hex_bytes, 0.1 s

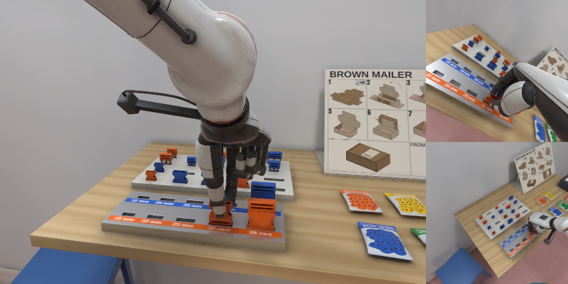R 13 256 469, 2 100 5, 21 -6 98, 7, tips 21 51 177, 34 79 179, 8 80 178, -15 61 79, -31 60 72. Base. Camera 318, 0 30 96, 100 1 0

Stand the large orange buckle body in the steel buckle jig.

7F47F981F800800800FFF800800800800800800800800800800800800800800800800800800
